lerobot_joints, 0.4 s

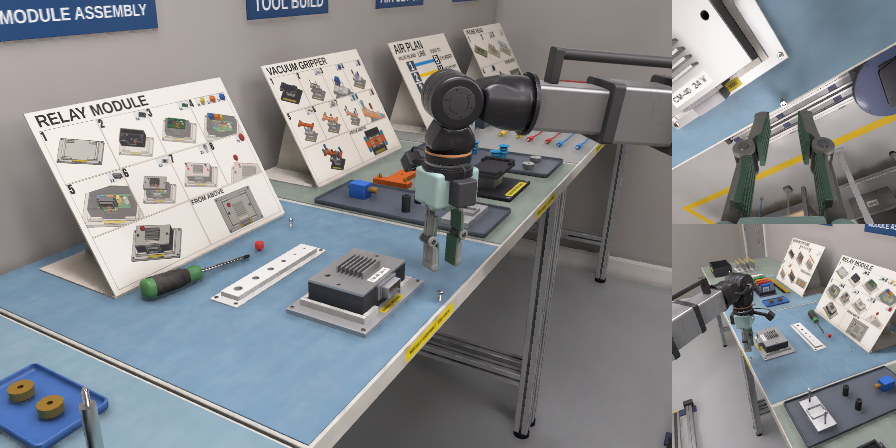R joints 53 95 77 77 0 -96 -113, 418 -488 71, 0 0 -100, -87 50 0, 27. Torso joints 611. Camera 1189 -180 446, -78 -50 -37, -53 85 -1
{"j1.pos": 52.9, "j2.pos": 95.4, "j3.pos": 77.4, "j4.pos": 77.4, "j5.pos": -0.2, "j6.pos": -95.5, "j7.pos": -113.0, "grip.pos": 28, "t1.pos": 611.4}

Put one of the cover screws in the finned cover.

{"j1.pos": 52.9, "j2.pos": 93.3, "j3.pos": 76.6, "j4.pos": 76.6, "j5.pos": -0.2, "j6.pos": -93.5, "j7.pos": -112.9, "grip.pos": 28, "t1.pos": 611.4}
